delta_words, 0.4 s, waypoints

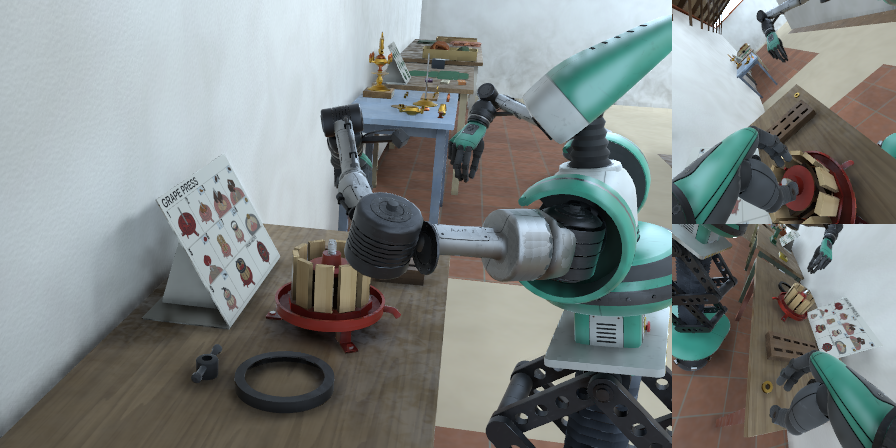R 370 487 1907, 0 100 1, -64 1 -77, 28, tips 15 26 125, 23 69 125, 6 68 125, -10 40 66, -21 39 60. L 60 429 1381, 0 100 3, -24 3 -97, 28, tips 15 -25 124, 24 -68 126, 7 -68 126, -10 -40 67, -22 -39 60. Base. Camera 697, 1 32 95, 100 -4 0

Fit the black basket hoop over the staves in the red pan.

R right 1 up 1 near 1 tipaway 0 open 1t500500500i500500500r500501500l500500499 L right 1 up 1 near 1 tipaway 0 close 1t500500500i500499500m499500500r500499500l500500500 B444560499
